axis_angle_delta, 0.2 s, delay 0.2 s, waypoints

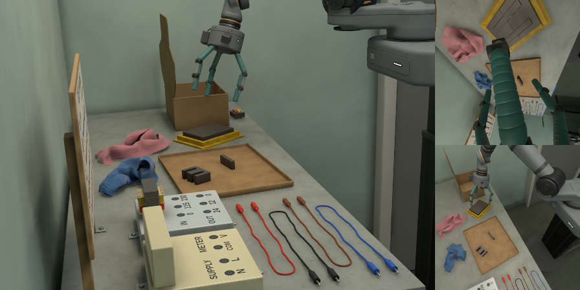R 505 -344 153, 34 22 -91, -79 -47 -41, 128. Camera 809 1336 537, -17 -94 -30, -98 20 -5

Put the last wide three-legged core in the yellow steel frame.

position: -0.2 0.1 0.0; rotation: 0.87 0.45 0.17 0.3
